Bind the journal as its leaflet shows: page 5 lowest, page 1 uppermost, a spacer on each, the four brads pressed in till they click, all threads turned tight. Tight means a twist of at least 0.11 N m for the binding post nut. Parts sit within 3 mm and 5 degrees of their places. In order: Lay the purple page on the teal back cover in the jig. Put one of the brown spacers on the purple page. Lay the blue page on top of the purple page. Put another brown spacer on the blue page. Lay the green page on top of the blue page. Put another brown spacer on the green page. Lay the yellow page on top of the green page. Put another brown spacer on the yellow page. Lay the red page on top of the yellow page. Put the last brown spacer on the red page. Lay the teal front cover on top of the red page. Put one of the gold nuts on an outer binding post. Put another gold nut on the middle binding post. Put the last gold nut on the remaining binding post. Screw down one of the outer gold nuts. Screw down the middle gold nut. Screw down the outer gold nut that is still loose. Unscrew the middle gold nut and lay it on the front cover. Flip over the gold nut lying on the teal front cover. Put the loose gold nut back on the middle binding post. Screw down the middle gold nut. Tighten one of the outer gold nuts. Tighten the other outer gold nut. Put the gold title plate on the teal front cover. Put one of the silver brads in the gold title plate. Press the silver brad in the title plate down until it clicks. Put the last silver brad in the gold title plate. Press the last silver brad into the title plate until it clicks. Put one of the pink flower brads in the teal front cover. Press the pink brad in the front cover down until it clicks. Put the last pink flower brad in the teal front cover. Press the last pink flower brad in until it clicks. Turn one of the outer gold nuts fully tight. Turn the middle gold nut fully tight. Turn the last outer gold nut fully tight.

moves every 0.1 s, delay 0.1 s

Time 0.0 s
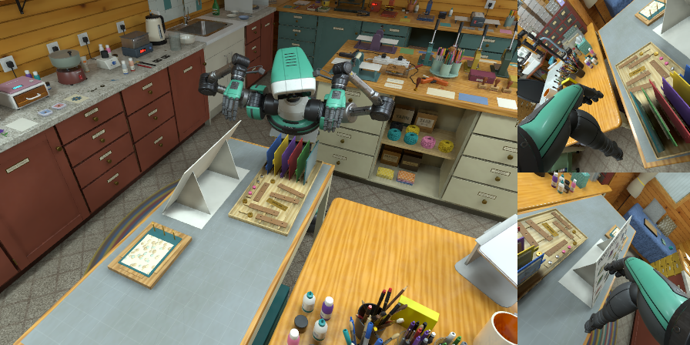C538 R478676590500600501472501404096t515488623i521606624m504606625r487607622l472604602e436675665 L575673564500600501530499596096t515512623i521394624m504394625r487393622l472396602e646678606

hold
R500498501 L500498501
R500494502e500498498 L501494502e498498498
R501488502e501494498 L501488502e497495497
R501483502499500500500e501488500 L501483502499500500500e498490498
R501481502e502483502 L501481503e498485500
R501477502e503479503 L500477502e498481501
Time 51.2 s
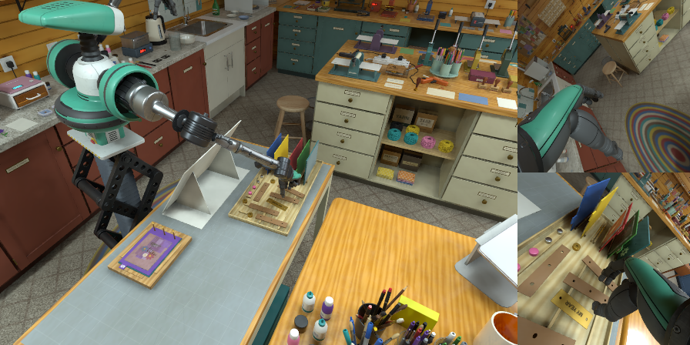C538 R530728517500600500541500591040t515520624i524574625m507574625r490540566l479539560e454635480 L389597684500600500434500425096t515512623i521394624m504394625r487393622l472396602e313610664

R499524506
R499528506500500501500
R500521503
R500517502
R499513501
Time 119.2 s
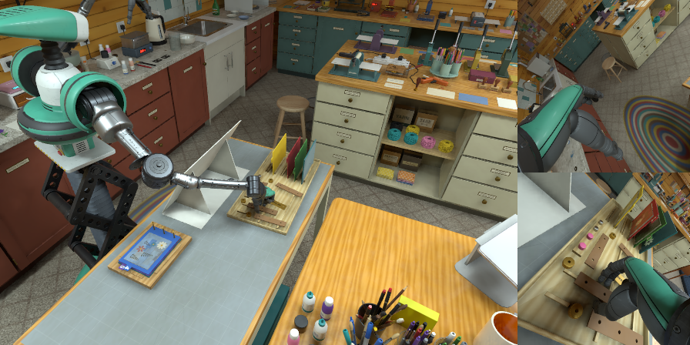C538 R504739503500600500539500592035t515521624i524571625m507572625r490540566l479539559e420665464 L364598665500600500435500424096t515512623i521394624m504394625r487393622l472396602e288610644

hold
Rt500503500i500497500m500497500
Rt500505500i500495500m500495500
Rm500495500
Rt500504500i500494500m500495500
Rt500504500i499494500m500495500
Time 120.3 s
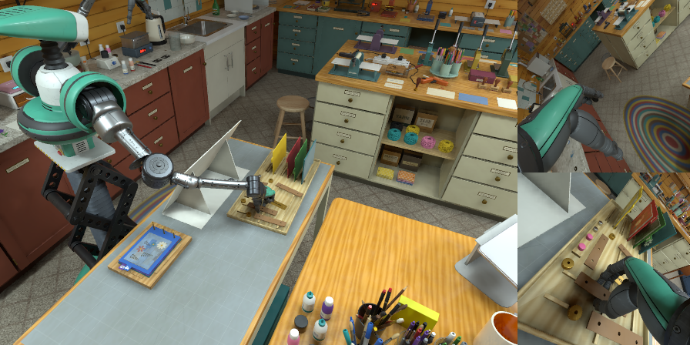C538 R504738503500600501539499592025t515525625i524564626m507565625r490540566l479539559e420665465 L364598665500600500435500424096t515512623i521394624m504394625r487393622l472396602e288610644

Rt502516496i499495498m499493498r500500497
Rt501514497i499494498r500500497l501500497
Rr500500497
Rt501512497i499493498r500500497l501501498
Rr500500497l500500498
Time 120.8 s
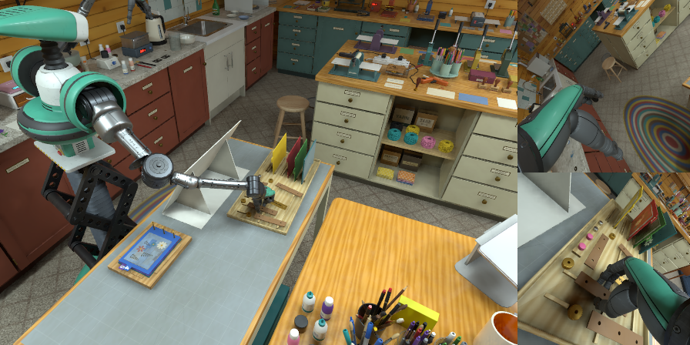C538 R504739503500600501539499592022t515528624i524565626m506563625r490540562l479539556e420665465 L364598665500600500435500424096t515512623i521394624m504394625r487393622l472396602e288610644

hold
R500501498r500500497l500500498
R500494498
R499482498r500501498l500501498
R498467497e495479477
R489463491501500500500e487482471
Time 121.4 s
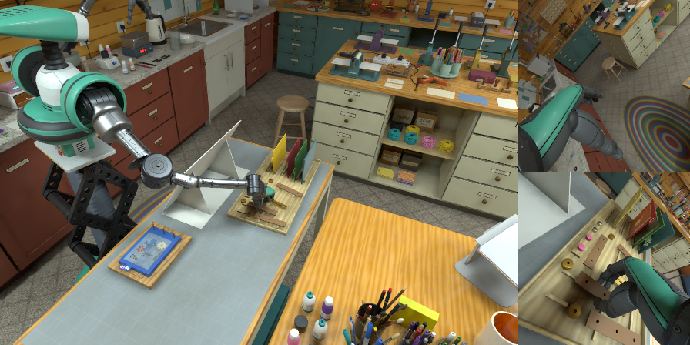C538 R504736503500600500539500592022t515527624i524564626m506563625r491540558l479540553e420663462 L364598665500600500435500424096t515512623i521394624m504394625r487393622l472396602e288610644

R478465480502499498500r499501499l500501499e472492467
R467472469503498497500e459502466
R462476462503498497500e452504468
R458482461504499498500t500512497r500501499e450505473
R456485461504500499500
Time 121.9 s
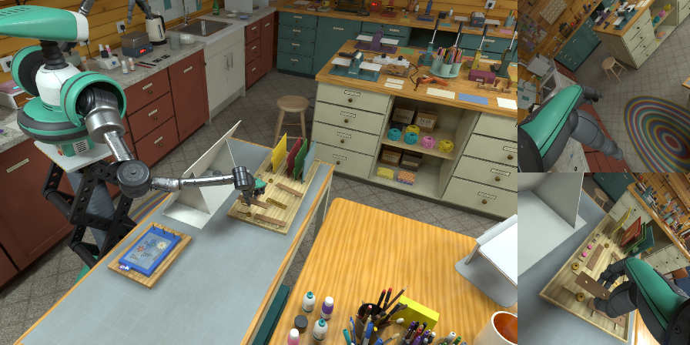C538 R492719492504600503537495593022t515527624i524564626m506563625r490541557l478541552e405660447 L364598665500600500435500424096t515512623i521394624m504394625r487393622l472396602e288610644

R454487463505501499500
R452488465505501500500
R450491468505502501500e446511497
R448494472504502501500e446513503
R446497476503503502500e446517511
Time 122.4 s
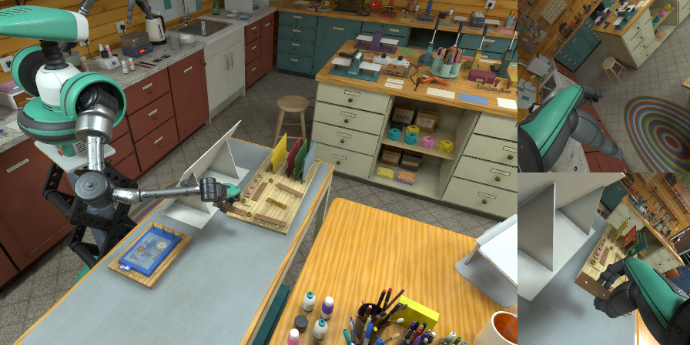C538 R470711474507599511538488591022t514527624i524564626m506563625r490542556l478541551e378664439 L364598665500600500435500424096t515512623i521394624m504394625r487393622l472396602e288610644

R443500480502502502500e446508511
R442503486501502503500e446497508
R441505491500502503500e445489507
R441509497498501503500
R442512503496501503500
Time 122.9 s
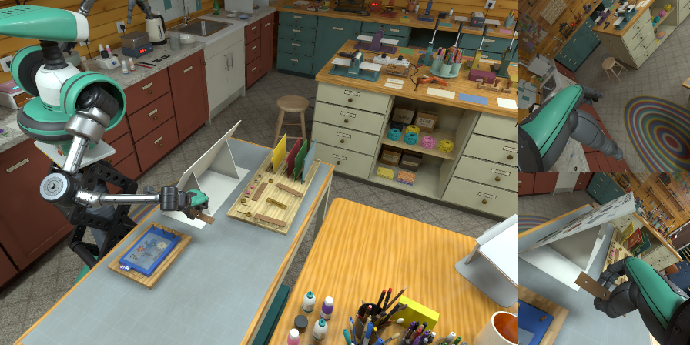C538 R445710465505599513542486590022t514527624i524564626m506563625r490542556l478541551e351666443 L364597665500600500435500424096t515512623i521394624m504394625r487393622l472396602e288610644

R444517509493500504500e451479515
R447523513492499504500e455468510
R459521512493498502500e467472508
R478512506497499501500t501512497i499494499m500493497r500501499
hold
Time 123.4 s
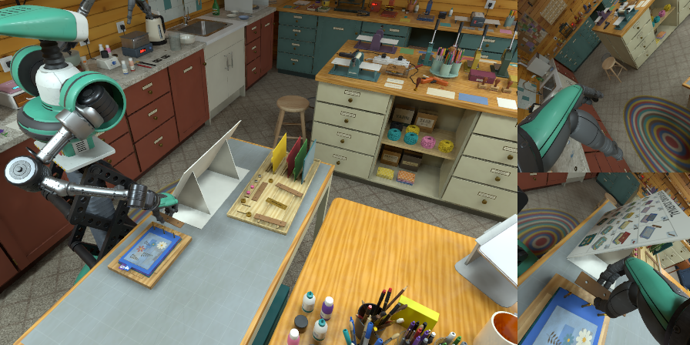C538 R416718468501600501543498590022t514527624i524564626m506563625r490542556l478541551e328656450 L364598665500600500435500424096t515512623i521394624m504394625r487393622l472396602e288610644

R501502500
hold
R500502499
R497503493499499500500
R494505488498498499500
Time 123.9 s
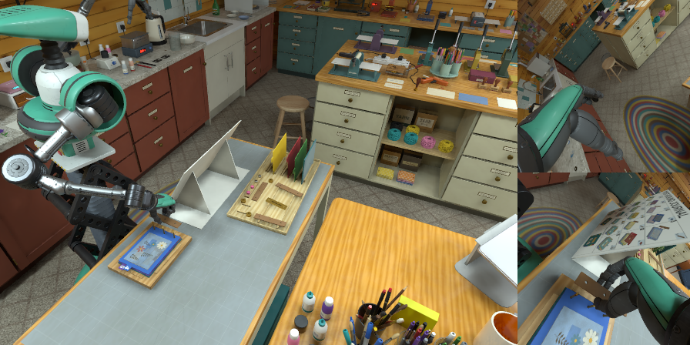C538 R414719468500600501542499591022t514527624i524564626m506563625r490543556l478541551e327656450 L364598665500600500435500424096t515512623i521394624m504394625r487393622l472396602e288610644

R495507488
R497508492
R499506497
hold
hold
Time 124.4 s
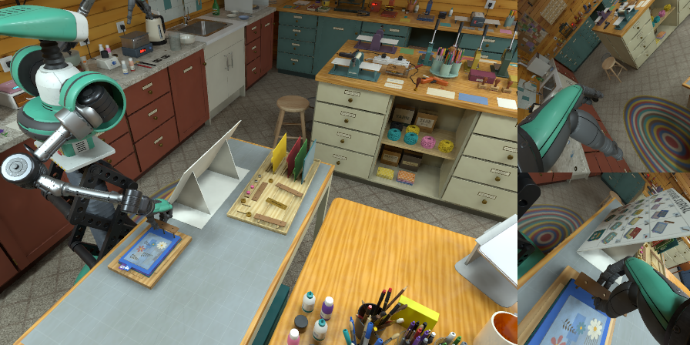C538 R413721464501600499541500591022t514527624i524564626m506563625r490543556l478541551e326655451 L364598665500600500435500424096t515512623i521394624m504394625r487393622l472396602e288610644

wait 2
R500502500
R500504500500499500500
R500506500
R500506500
R500505500
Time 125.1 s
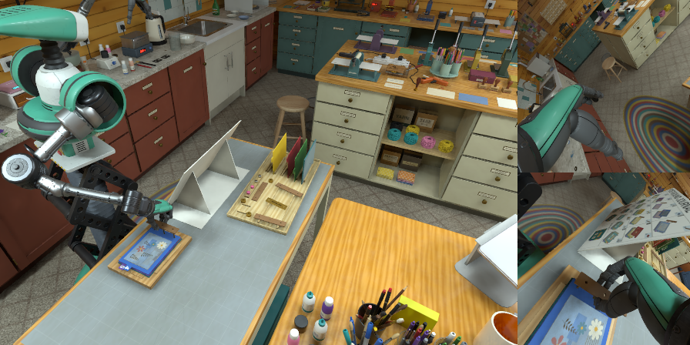C538 R413723464501600499540500592022t514527624i524564626m506563625r490543556l478541551e326656451 L364598665500600500435500424096t515512623i521394624m504394625r487393622l472396602e288610644

R500504500
hold
hold
hold
R500510500e501497497
R500518500e503497495
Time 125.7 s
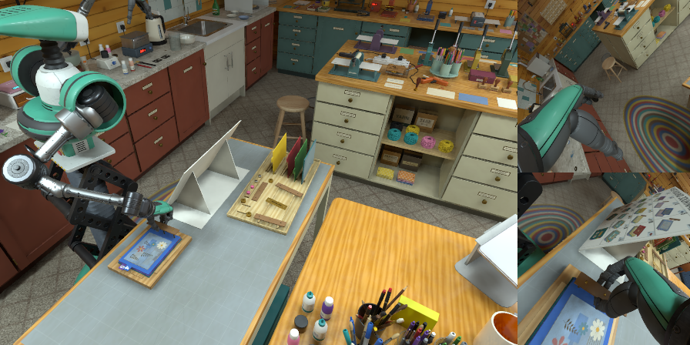C538 R413724464501600499540500592022t514527624i524564626m506563625r490543556l478541551e326656451 L364598665500600500435500424096t515512623i521394624m504394625r487393622l472396602e288610644

R500519500e503499496
R500513500t501509498i499496499m500494498e502500498
R500507499t500503499i500499499m500498499e500499499
Rt500499500i500501500m500501500e499497499
Rt500499500i500501500m500501500
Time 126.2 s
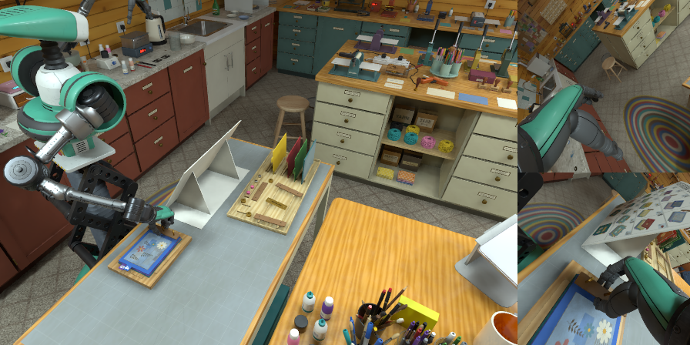C538 R413730464501600499540500592022t515527624i524564626m506563625r490543556l478541551e328656449 L364598665500600500435500424096t515512623i521394624m504394625r487393622l472396602e288610644

Rt500498500i500502500m500502500
Rt500497500i500502500m500502500
Rt500493500i500507500m500506500r500499501l500499501
Rt500490501i500508500m500507500r500499502l500499504
Rt500489501i500505500r500498506l500499503
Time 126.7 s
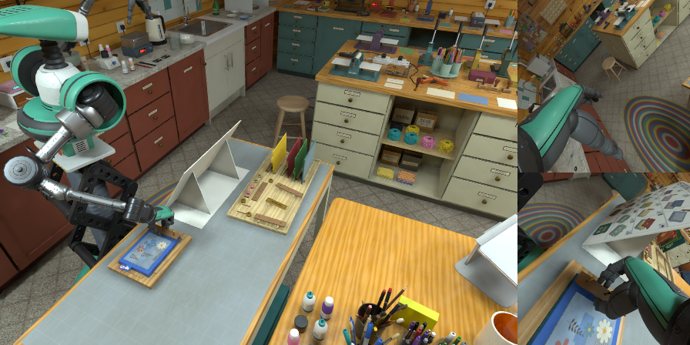C538 R413730464501600499540500592028t515526624i524569626m506568625r490543556l478541551e328656449 L364598665500600500435500424096t515512623i521394624m504394625r487393622l472396602e288610644

Rt500490501r500499504l501499506
Rt500492500i500500499
Rr500498503l501499504
Rr500498503
Rr500499503
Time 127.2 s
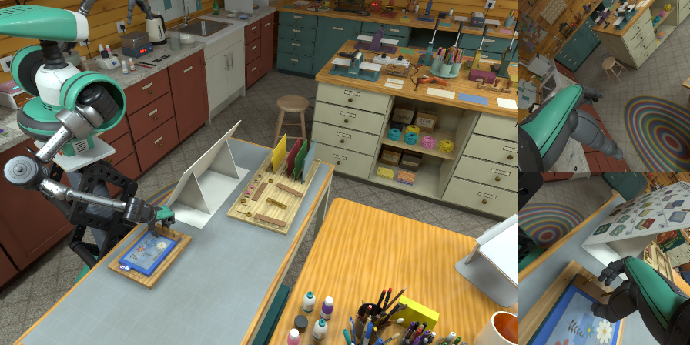C538 R413730464501600499540500592042t515517624i524574625m506573625r490540562l479539558e328656449 L364598665500600500435500424096t515512623i521394624m504394625r487393622l472396602e288610644

R499502499
Rt501499501r500501501
Rt501500501r500501501
Rr500501501
Rt501501500
hold
Rt501501500
Rt501502500
R500492499e496499502
R501474499t501503500e493499505
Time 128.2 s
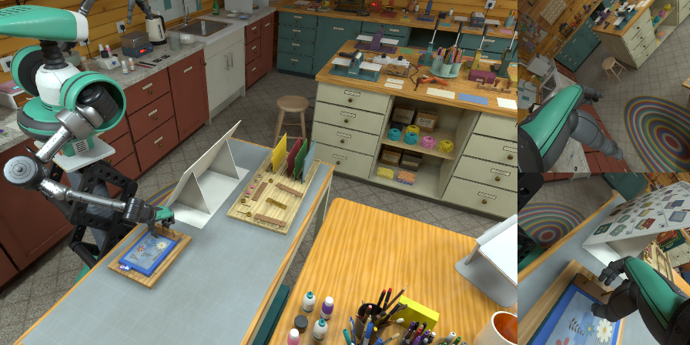C538 R412730463501600499540501592042t515517625i524574625m506573625r490540566l479539559e328656449 L364598665500600500435500424096t515512623i521394624m504394625r487393622l472396602e288610644

R510461496504502501500t500506500i500495500m500495500
R525461491510505503500t500511500i500490500e519506489
R538468486514506506500t499510500m500495500e538524487
R546473484517507507500t499505500i500496500m500495500e549535491
R549477486516508508500m500499500e554526488
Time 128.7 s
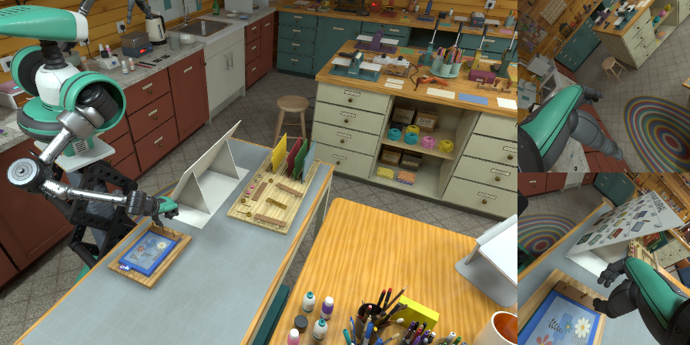C538 R418715461499600507544494590028t515525625i524567625m506569625r490540566l479539559e334660447 L364598665500600500435500424096t515512623i521394624m504394625r487393622l472396602e288610644

R551479488516509509500t500505499i499498500m500497499r500500499l500500499e556518488
R551481492514510510500t500502500i500499500m500498500r500500501l500500501e557513490
R553482495513510510500t501503499i500499500m500498500r499500500l500501500
R554484498512510510500t500499500r500500501l500500501
R555485501511511511500m500499500
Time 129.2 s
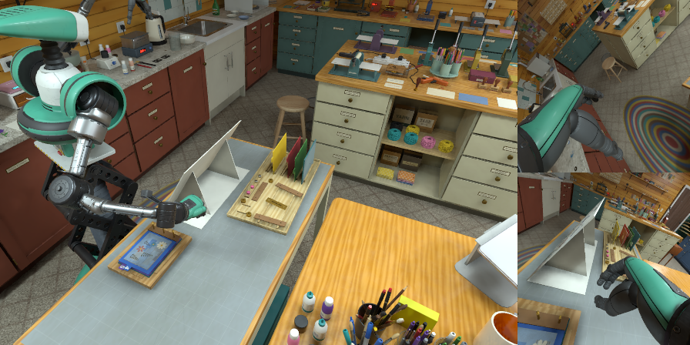C538 R445703457485592537560478577018t515531624i524563625m506564625r490540566l479539560e362670443 L364598665500600500435500424096t515512623i521394624m504394625r487393622l472396602e288610644

R554487504509511511500
R554488507507511511500
R554489511506511511500
R554490514505512511500
R553491517504512511500
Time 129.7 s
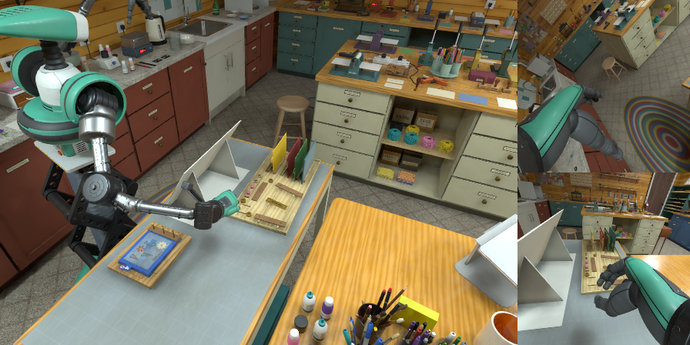C538 R472695460477580555577481561018t515530624i524563625m506563625r491540566l479539560e388666442 L364598665500600500435500424096t515512623i521394624m504394625r487393622l472396602e288610644

R552492520502512511500
R551493523500512511500e538480509
R550495525499512510500e536479510
R548496528498513509500e534480512
R547497531497513509500e532481515
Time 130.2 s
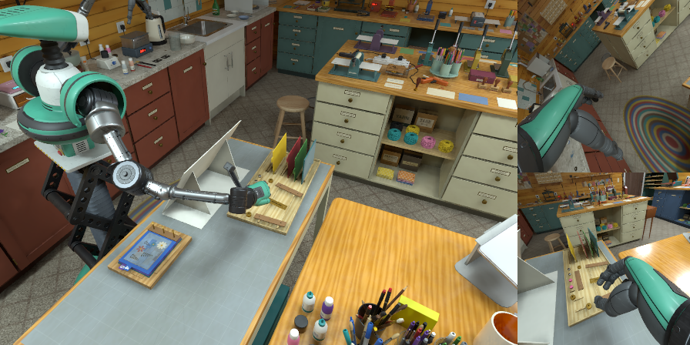C538 R495690470473573563589494546018t515530624i524563625m506563625r491540566l479539560e409657448 L364598665500600500435500424096t515512623i521394624m504394625r487393622l472396602e288610644

R546497534496513508500e531479517
R544499535495513508500
R541499535494513507500
R535501534493513505500
R531503533493512504500
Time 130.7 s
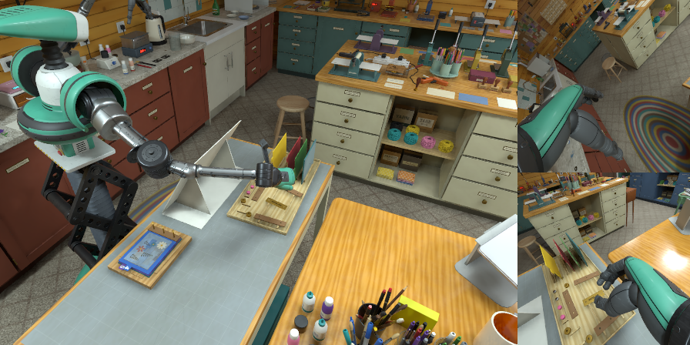C538 R519687488475572565596512524018t515530624i524563625m506563625r491540566l479539560e425647458 L364598665500600500435500424096t515512623i521394624m504394625r487393622l472396602e288610644

R530504537493512503500
R531504541492513503500
R529506547490514502500
R526508551489515500500
R522510554488515497500
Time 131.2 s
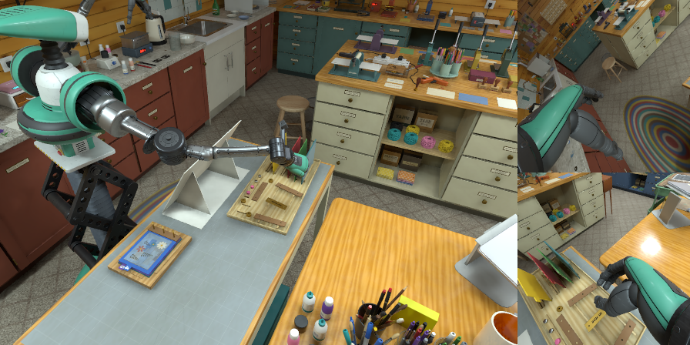C538 R535688507484578560598520501018t515530624i524563625m506563625r491540566l479539560e434644471 L364598665500600500435500424096t515512623i521394624m504394625r487393622l472396602e288610644

R517512557488515495500
R510515557489515493500
R503518557489514491500
R496524554490513488500
R491528550491512487500
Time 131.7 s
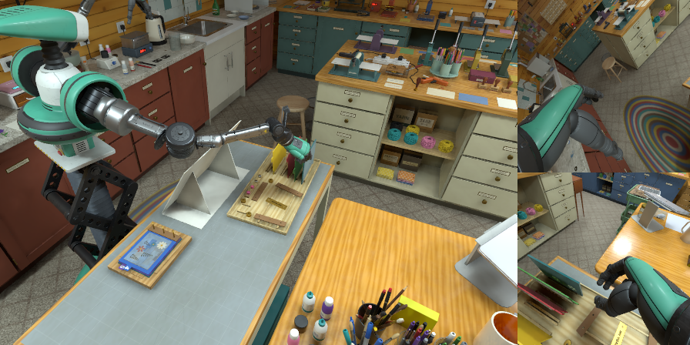C538 R542693533504589545596509472018t515530624i524563625m506563625r491540566l479539560e438648484 L364598665500600500435500424096t515512623i521394624m504394625r487393622l472396602e288610644

R491523534495508490500
R495511516498504495500
hold
hold
hold
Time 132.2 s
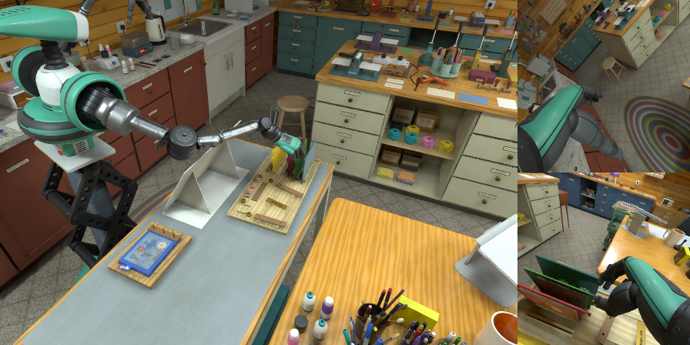C538 R540701547521591537592494461018t515530624i524563625m506563625r491540566l479539560e437654489 L364598665500600500435500424096t515512623i521394624m504394625r487393622l472396602e288610644

hold
R504511507
R507520513501499500500
R507523515
R506520510
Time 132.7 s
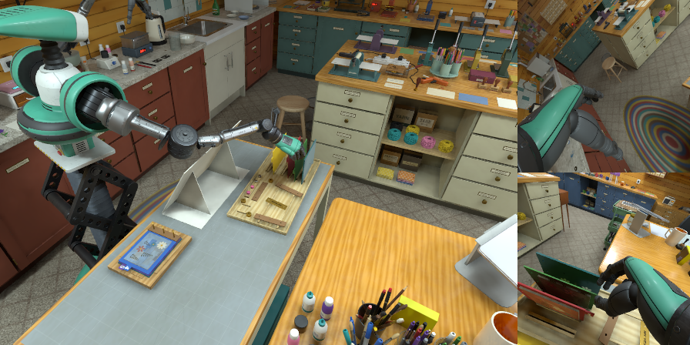C538 R541705549521590537592495461018t515530624i524563625m506563625r491540566l479539560e437655494 L364598665500600500435500424096t515512623i521394624m504394625r487393622l472396602e288610644

R504518507
R503516506500500500500
R502511504
hold
hold
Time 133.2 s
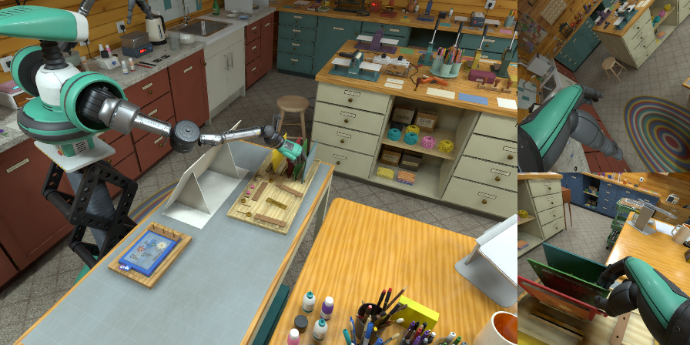C538 R543713553520590538592495462018t515531624i524563625m506562625r491540566l479539560e436656503 L364598665500600500435500424096t515512623i521394624m504394625r487393622l472396602e288610644

Rt500502500i500498500m500498500
Rt500504500i500496500m500496500
Ri500496500m500496500
R500501500t500504500i500496500m500496500
Rt500504500i500496500m500496500
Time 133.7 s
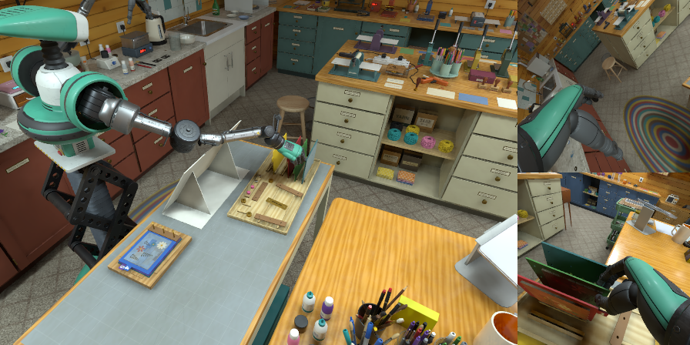C538 R543713553520590538592495462011t515534624i524560625m506559625r491540566l479539560e436656504 L364598665500600500435500424096t515512623i521394624m504394625r487393622l472396602e288610644

Ri500496500m500496500
Rt500504500i500495500m500495500
Rt500499500i500495500m500501500
Rt500502499i500499499m500499499
Rt502522491i498492496m499490495r500500498l500500498
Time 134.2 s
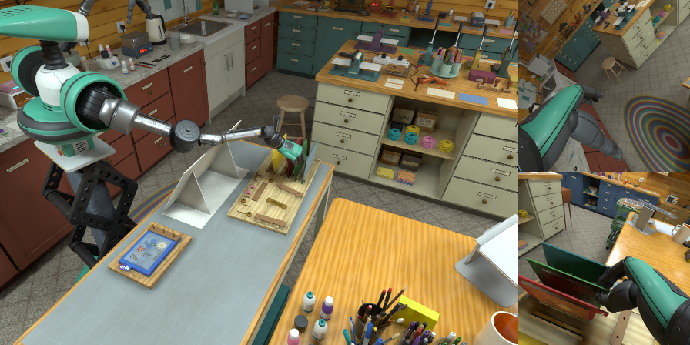C538 R543713553520590538592495462004t515536625i524555626m506555626r491540566l479539560e436656503 L364598665500600500435500424096t515512623i521394624m504394625r487393622l472396602e288610644

Rt506541478i495483491m498481489r500500497
Rt508549467i494476487m498476484l501500497
Rt508547468i497475486r500500497l501501497
Ri499474486m497475484r500500497
Ri496475486l500500498
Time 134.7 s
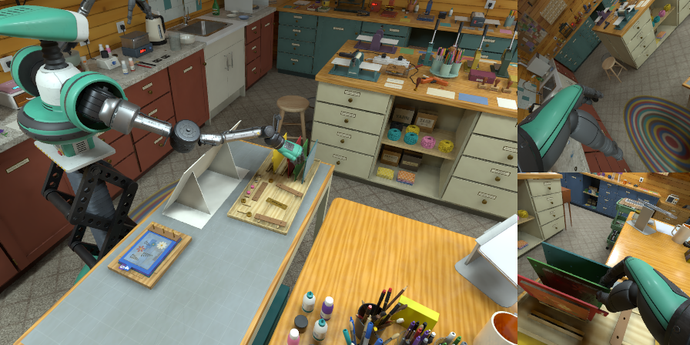C538 R543713553520590538592495462000t515539623i522555625m506554625r491540563l479539557e436656503 L364598665500600500435500424096t515512623i521394624m504394625r487393622l472396602e288610644

Rr499500497l500500498
hold
Ri495476487r500501497l500501498
hold
Rr500501498l500501498
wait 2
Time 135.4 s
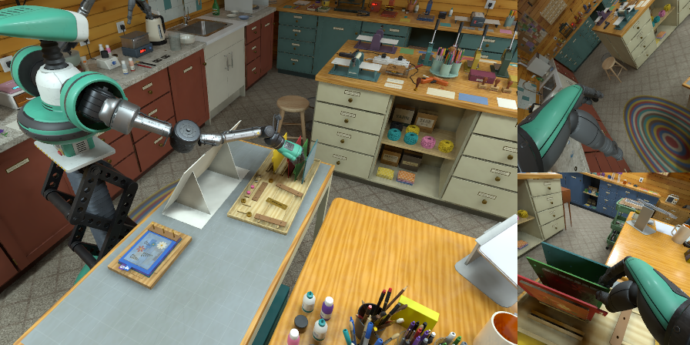C538 R543713553521590538592495462000t516539624i523554625m507554625r490541558l479541553e436656503 L364598665500600500435500424096t515512623i521394624m504394625r487393622l472396602e288610644

R500488500t506546468m497475483r500501499l500501499
R500473500
R500458499
R500451500r499501499e506483483
R500447500
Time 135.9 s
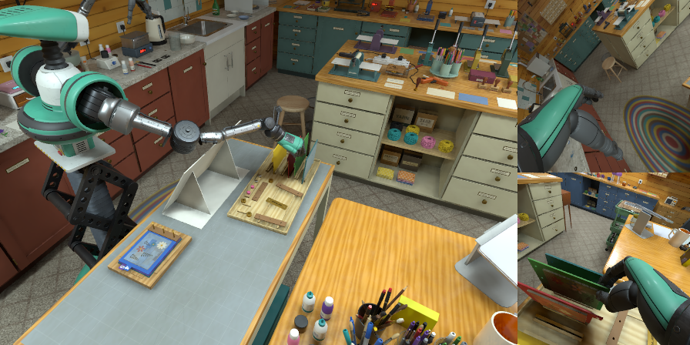C538 R543704553521590537592495462000t516539623i522555625m506554625r490542556l478542551e437654499 L364598665500600500435500424096t515512623i521394624m504394625r487393622l472396602e288610644

R500446500
R500447500
R500447500
R499448500
R499451500
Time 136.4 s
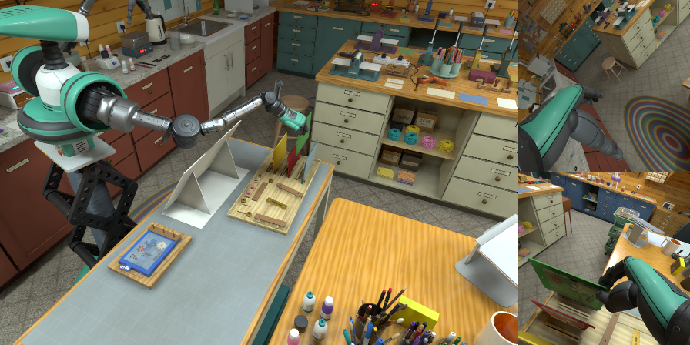C538 R543674553520590537592495462000t516539623i522555625m506554625r490543556l478542551e440646495 L364598665500600500435500424096t515512623i521394624m504394625r487393622l472396602e288610644

R500467500t505545469
hold
hold
hold
hold
